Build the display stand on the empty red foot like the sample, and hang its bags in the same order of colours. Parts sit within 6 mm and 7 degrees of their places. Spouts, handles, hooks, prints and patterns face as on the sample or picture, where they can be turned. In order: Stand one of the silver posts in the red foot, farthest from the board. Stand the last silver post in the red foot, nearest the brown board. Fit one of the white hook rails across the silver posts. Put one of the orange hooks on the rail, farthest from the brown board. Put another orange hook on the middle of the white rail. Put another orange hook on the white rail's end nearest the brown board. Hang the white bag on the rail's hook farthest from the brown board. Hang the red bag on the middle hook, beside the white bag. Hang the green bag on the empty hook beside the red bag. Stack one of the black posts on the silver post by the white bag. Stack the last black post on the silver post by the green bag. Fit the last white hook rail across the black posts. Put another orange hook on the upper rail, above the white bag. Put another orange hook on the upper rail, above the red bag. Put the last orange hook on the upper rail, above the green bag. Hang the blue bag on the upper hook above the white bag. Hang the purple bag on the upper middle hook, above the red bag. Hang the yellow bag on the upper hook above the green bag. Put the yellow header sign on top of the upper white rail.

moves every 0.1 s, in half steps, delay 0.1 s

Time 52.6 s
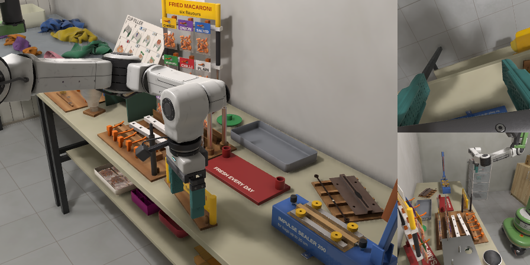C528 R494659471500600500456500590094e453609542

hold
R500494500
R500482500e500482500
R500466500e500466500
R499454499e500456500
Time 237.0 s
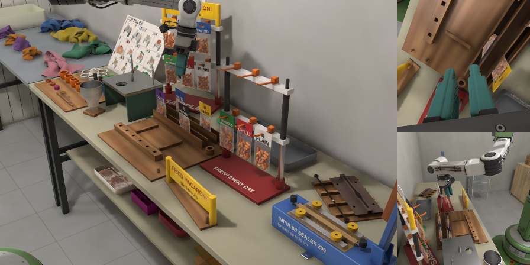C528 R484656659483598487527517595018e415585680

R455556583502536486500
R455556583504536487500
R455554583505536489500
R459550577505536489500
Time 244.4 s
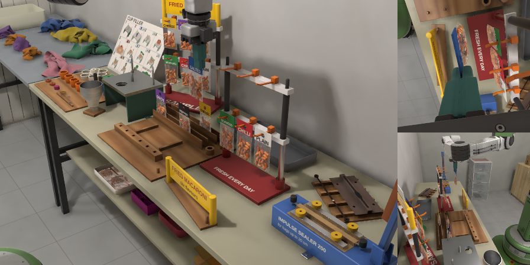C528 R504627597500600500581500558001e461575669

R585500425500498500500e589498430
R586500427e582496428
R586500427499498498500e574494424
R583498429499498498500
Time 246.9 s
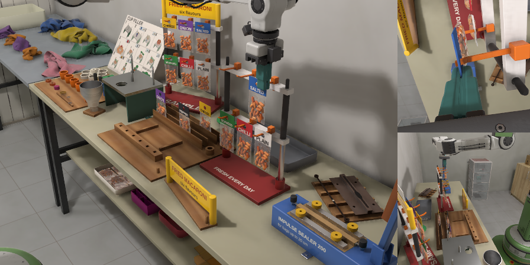C528 R546632567500600500579500561001e496575633

R519506514
R517504513
R517506513
R514506510
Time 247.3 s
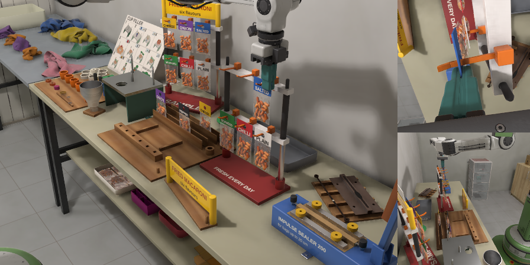C528 R550633570500600500579500561001e496576633

R510506507
hold
hold
hold
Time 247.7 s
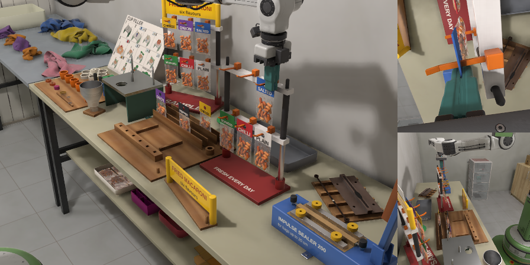C528 R552635571500600500579500561001e496576632

R500498500500500500510
R500498500500500500509
hold
hold
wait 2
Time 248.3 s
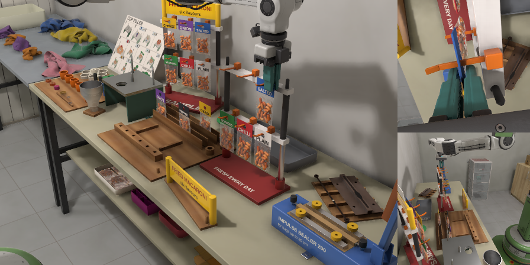C528 R552634571500600500579500561010e496576632

R500494500
R500482500
R498464501500500500508
R494446500e500466508
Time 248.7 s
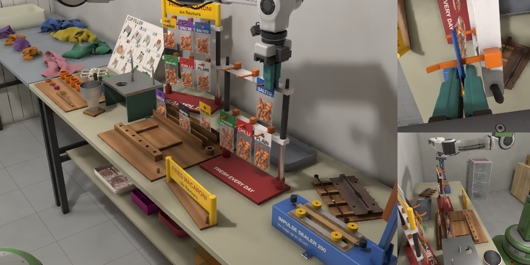C528 R552633571500600500579500561010e496576632

R480448505
R460466507
R440486514
R418498518
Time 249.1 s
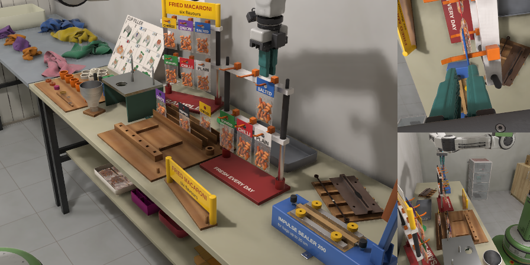C528 R548624572500600500579500561018e495570636

R402504521
R393506523500502500500e453510561
R394510527e449512560
R400514535e446514557
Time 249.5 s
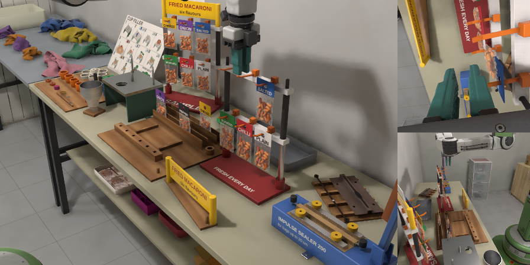C528 R528624577501600500580499561018e487573648

R415520548e439518557
R432526561e431518559
R449532575499502502500e419520562
R462538587e409520561
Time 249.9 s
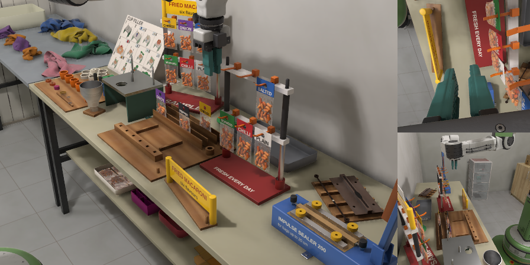C528 R510628587501600500580499560018e474576660

R468544595e405520553
R471544598e402514548
R472544596
R471544598
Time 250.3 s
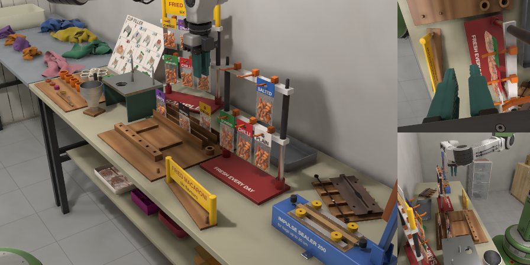C528 R503637606500600500580500559018e453580672

R471542598
R471542598502502501500
R470544595
R470544595e418502511
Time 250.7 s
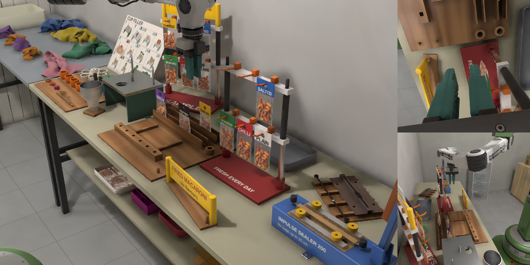C528 R497646627500600500581500559018e432583679

R471542598500500500500e423500507
R471542598e429502502
R472544596e438506498
R472544596
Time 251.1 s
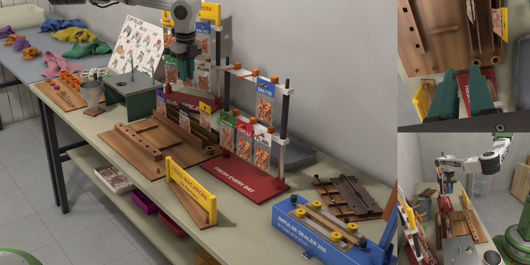C528 R490656648500600500581500559018e415584680

R472544596500502500500
R471542598
R471540598
R469538599e473508494
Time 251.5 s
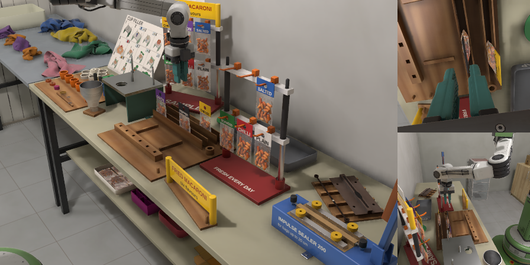C528 R484665669500600499582501558018e405587679

R469536597e480504496
R471534598
R474528590
R477522579
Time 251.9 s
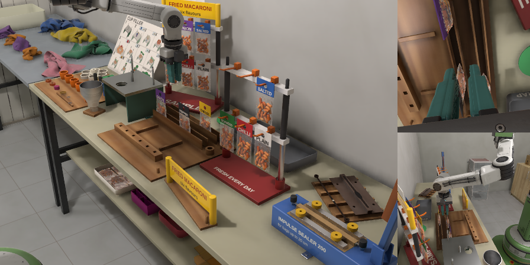C528 R478673690500600499582501558018e401589678

R483516558
R489510536
R494506519
R498502508
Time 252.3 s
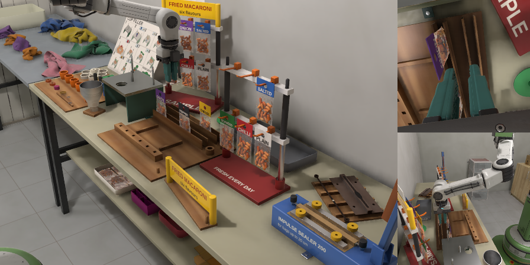C528 R474677703500600499582501558018e401591677

R499500502
hold
hold
R494500492500502500500
R485500479
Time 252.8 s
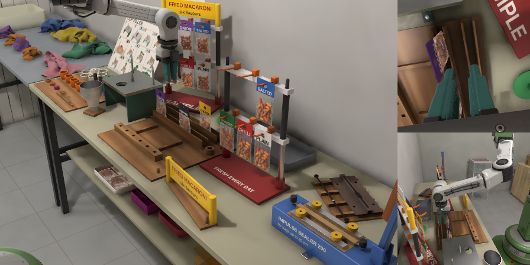C528 R474678704500600500582500558018e401591677

R475502465e468494495
R469508457e462496493
R472524461e469506491
R481538472500500500500
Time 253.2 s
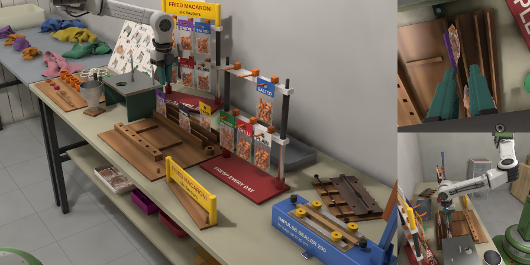C528 R468679697500600500582500557018e395591676

R490548485
R495550494
R498540499
R500524500
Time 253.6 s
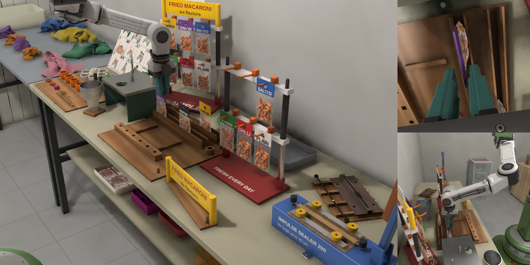C528 R466689694500600500582500557018e393596674

hold
R502502501
R500500500500500500497
R500500500
hold
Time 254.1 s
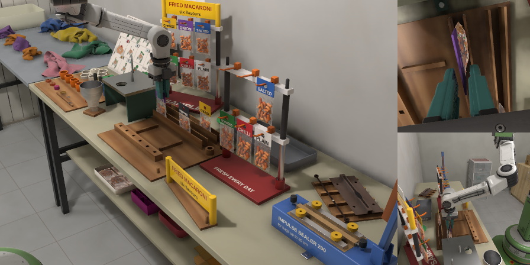C528 R466691694500600500582500557018e394598673

hold
R500498500500500500497
hold
R500498500500500500497
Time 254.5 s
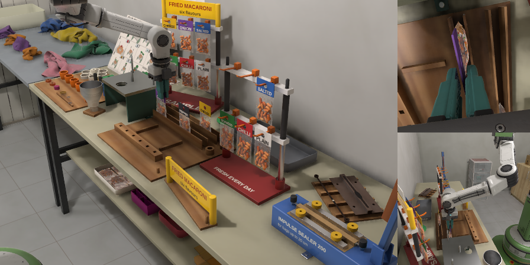C528 R466691694500600500582500557012e394598673

hold
R500500500500500500497
hold
hold
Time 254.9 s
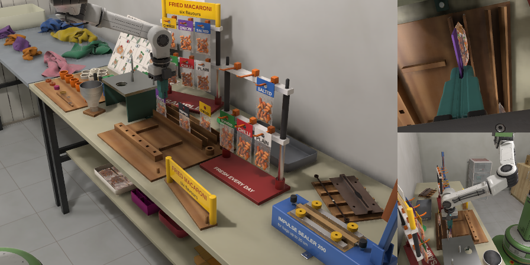C528 R466691694500600500582500557002e394598673

hold
R500500500500500500497
R500498500
R500486500
R500470500
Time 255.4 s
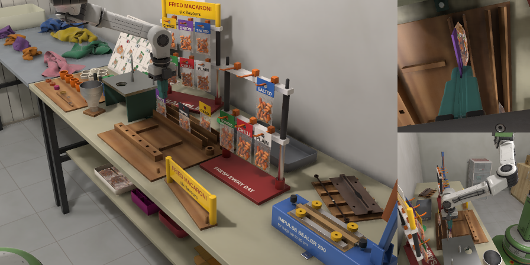C528 R466691694500600500582500557001e394598673

R499446498
R500432494
R505434483e486458511
R510446465
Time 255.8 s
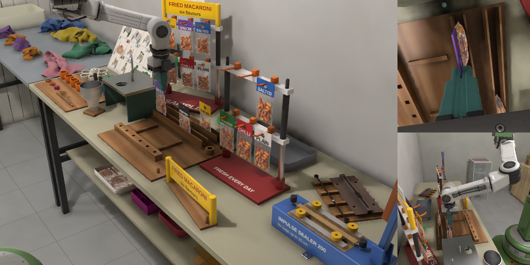C528 R466681693500600500582500557001e392593675

R517458441500500500500
R523464421
R529464407500498500500
R532462399e526490510
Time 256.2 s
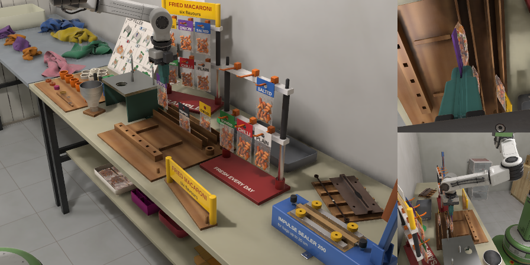C528 R470671682500600500582500557001e391587676

R530464396e535492510
R530464398e541496510
R530464396e550502508
R530464396500498500500e560504507
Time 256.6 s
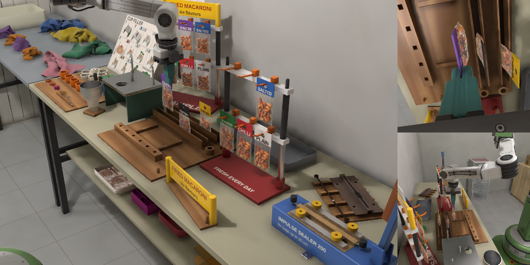C528 R476664660500600501581499558001e398586678

R530464396e569506506
R532464397e579508502
R532464397e588510499
R530464396498498501500e593510494
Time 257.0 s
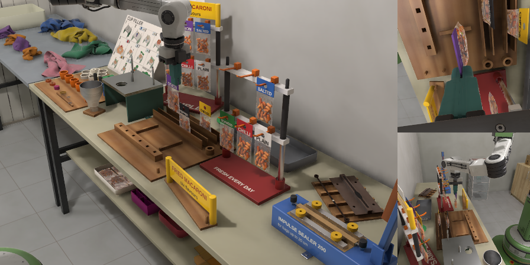C528 R483656638500600501581499559001e412587679

R531466394e604510487
R531464394
R532464397
R534464399500498500500
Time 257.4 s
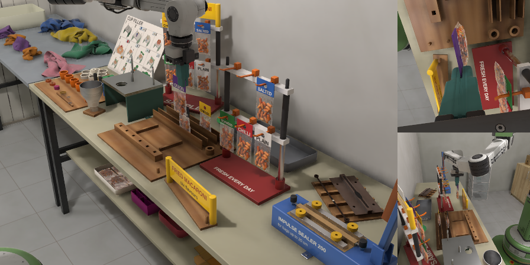C528 R490648616500600500580500560001e434589677

R544466407
R556466416
R570468431
R582470441e592474448
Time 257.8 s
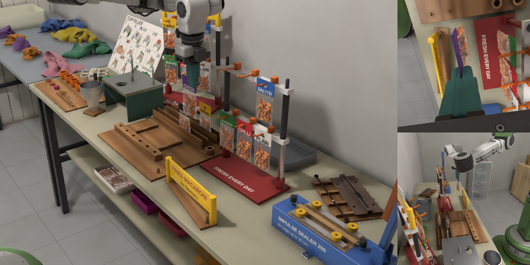C528 R499641596499600500580500560001e458590667

R592470450501498498500
R595470455
R585474460
R570478468
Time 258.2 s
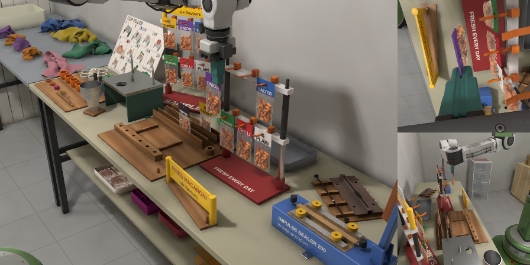C528 R518634585500600501579500561001e477584655

R547484481
R528492489
R514496496
R505498497
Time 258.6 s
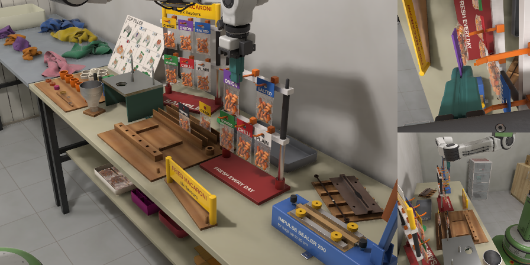C528 R529631580500600501579500561001e485582648

hold
R500500500
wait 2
R503500503
R508500509499500502500
